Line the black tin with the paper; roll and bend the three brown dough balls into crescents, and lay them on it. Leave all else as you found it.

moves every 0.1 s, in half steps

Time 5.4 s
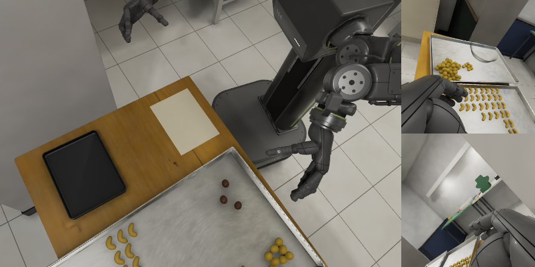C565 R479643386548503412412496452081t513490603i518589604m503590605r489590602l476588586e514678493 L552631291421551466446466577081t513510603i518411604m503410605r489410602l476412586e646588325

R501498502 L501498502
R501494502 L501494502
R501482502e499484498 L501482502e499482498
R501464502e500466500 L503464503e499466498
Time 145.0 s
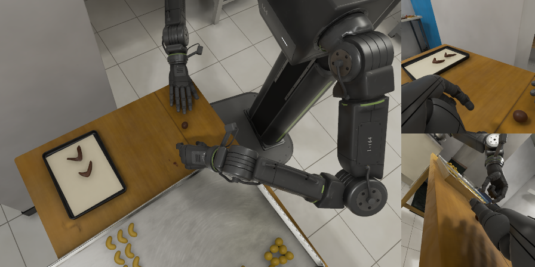C565 R506711375506590457512456411025t547587563i522620581m503628586r486622581l467602573e498655483 L511691327495584554599497513021t517484605i517438606m505463559r492466553l482467548e609662292

R508502451 L502500501
R509504438
R509512441
R507516453
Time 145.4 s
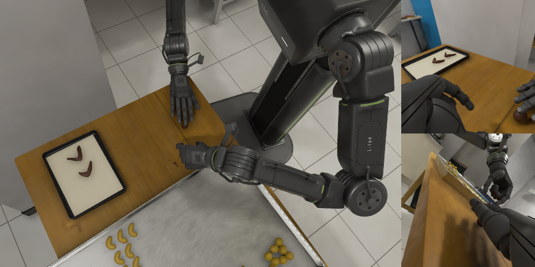C565 R507712366506590457512457411025t547587563i522620581m503628586r486622581l467602573e499661476 L511691327495584554599497513021t517484605i517438606m505463559r492466553l482467548e609662292

R505516470
R504514480
R504512477
R505510470
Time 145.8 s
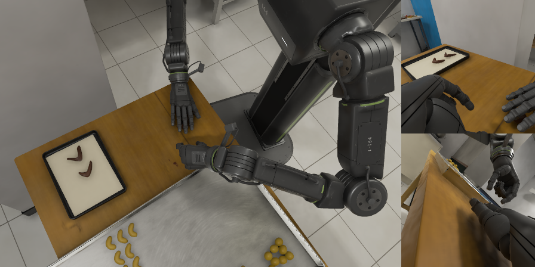C565 R508715361506590457512456411025t547587563i522620581m503629585r486622581l467602573e500665471 L511691327495584554599497513021t517484605i517438606m505463559r492466553l482467548e609662292

R506508463m501500500
R506506466502500501500
R504504490m501500501
R500500521
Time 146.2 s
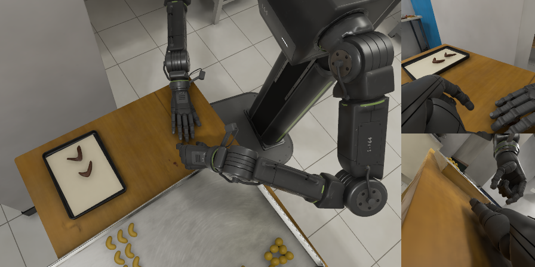C565 R508716355506590457512457411025t547587563i522620581m504630584r486622581l467602573e501668466 L511691327495584554599497513021t517484605i517438606m505463559r492466553l482467548e609662292

R492498554
R491496574
R491496572m499499502
R494498556m499498502
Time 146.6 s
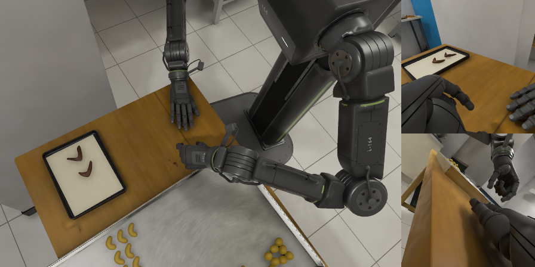C565 R507715365506590457513457411026t547587563i522620581m504631583r486622581l467602573e500662474 L511691327495584554599497513021t517484605i517438606m505463559r492466553l482467548e609662292

R499500520l500502498
R505506486
R509508450m500498502
R512512428l499501499
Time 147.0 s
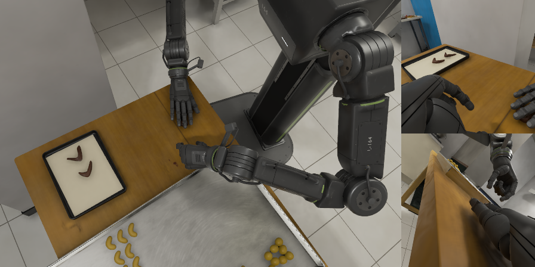C565 R507716364506590457513456411025t547587563i522620581m503630585r486622581l467604571e500663474 L511691327495584554599497513021t517484605i517438606m505463559r492466553l482467548e609662292

R512510428m500499500
R507508443m500499499
R504506474m500499499
R500504506m500500498
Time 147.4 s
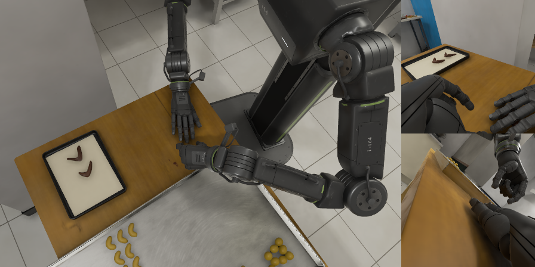C565 R509717354506590457513456411025t547587563i522620581m503629586r486622581l466604570e501668465 L511691327495584554599497513021t517484605i517438606m505463559r492466553l482467548e609662292

R495500536m500500497
R494498556m500501496
R492496567m500502495
R493496568m500500498r499500499
